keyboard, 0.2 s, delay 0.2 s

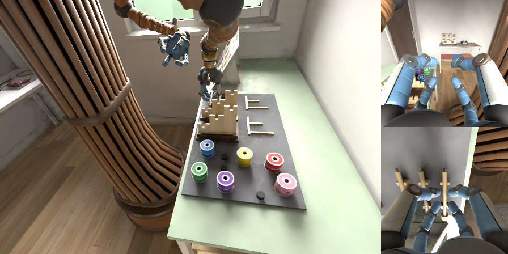R 55 561 873, 0 100 -1, -57 1 82, 32, tips 0 -26 178, 26 0 178, 0 25 179, -26 0 179. L -121 295 822, -18 0 -98, -70 -71 12, 55, tips 0 38 179, 37 0 179, 0 -37 179, -37 0 179. Base. Camera 602, -7 66 75, 99 11 0

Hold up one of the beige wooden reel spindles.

R> f1 x1 thumb 0 2 0 index -2 0 0 middle 0 -3 0 ring 2 0 0
